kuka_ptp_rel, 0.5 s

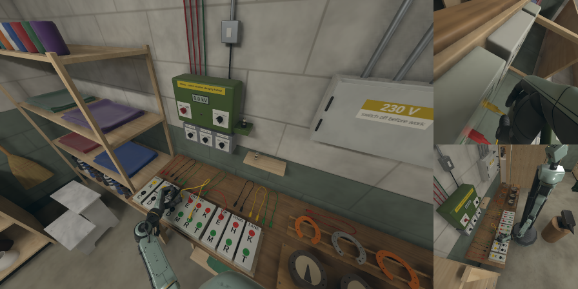R joints 22 6 91 -76 -57 -7, 490 -410 100, -41 -90 -18, 91 -41 0, 10, tips 22 36 129, 24 78 131, 8 52 88, -13 49 79. Torso joints 646. Base. Head -62 38. Camera 71 -77 839, 37 -70 -62, -88 -47 0

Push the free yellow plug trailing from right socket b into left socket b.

PTP_REL {A1 -0.46, A2 -1.68, A3 17.33, A4 17.75, A5 -6.21, A6 -18.56}
GRIP(9.9)
SET_index({index_x 0.2, index_y -1.2, index_z 0.2})
